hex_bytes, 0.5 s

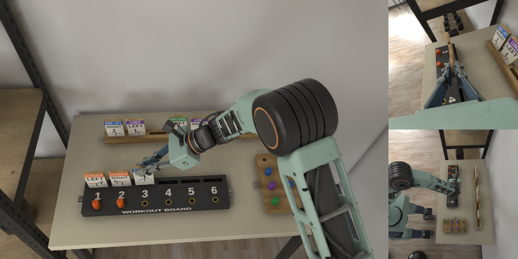R -120 816 471, -77 63 -5, -7 0 100, 9. Base. Camera 1757, 3 80 60, 100 -3 0

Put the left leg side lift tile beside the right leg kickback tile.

75280688A800800800FFF800800800
